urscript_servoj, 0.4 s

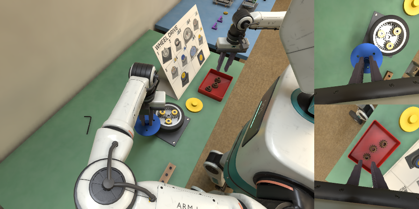R joints 78 87 -74 126 -89 93 -83, 329 -376 94, 0 0 -100, 84 54 0, 28. L joints 109 28 -106 99 -74 81 10, 451 102 124, 0 0 -100, -84 -54 0, 17. Torso joints 335. Base. Camera 229 361 730, 32 -47 -82, -83 -56 0
servoj([1.3536, 1.5213, -1.2989, 2.2077, -1.5470, 1.6244, -1.4513]) # right
rq_move(199) # right
servoj([1.9025, 0.4855, -1.8549, 1.7294, -1.2996, 1.4069, 0.1744]) # left
rq_move(221) # left
set_torso([0.335])
set_base([0.000, 0.000, 0.0000])

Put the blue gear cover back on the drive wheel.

servoj([1.3500, 1.5219, -1.3023, 2.2089, -1.5513, 1.6183, -1.4510]) # right
servoj([1.9125, 0.2799, -1.8164, 1.7190, -1.2623, 1.3814, 0.3630]) # left
rq_move(255) # left
set_torso([0.337])
set_base([0.000, 0.000, 0.0003])
